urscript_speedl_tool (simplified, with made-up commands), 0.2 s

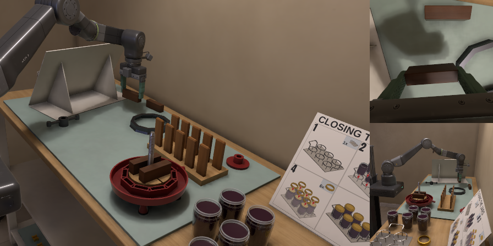R -174 499 1392, 0 100 0, 81 0 -59, 91. Base. Camera 600, 4 40 91, 99 -10 0

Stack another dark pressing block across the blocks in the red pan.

speedl(in_tool([-0.079, 0.097, -0.188, 0.00, 0.00, 0.04]), a=5)
rq_move(67)
set_base([0.000, 0.000, 0.00])
